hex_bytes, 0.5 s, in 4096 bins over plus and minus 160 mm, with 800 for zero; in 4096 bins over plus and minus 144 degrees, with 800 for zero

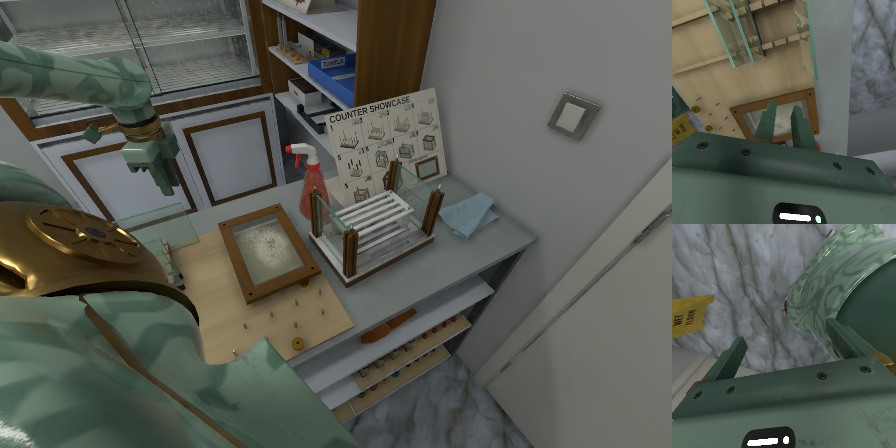R 158 876 -283, 1 100 1, -91 1 42, 110. L -358 404 523, 0 100 1, -1 -1 100, 22. Base. Camera 1517, 0 71 71, 100 0 0

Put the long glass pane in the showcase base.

800800800800800800001DEE7C27828058026DDCD7800800800
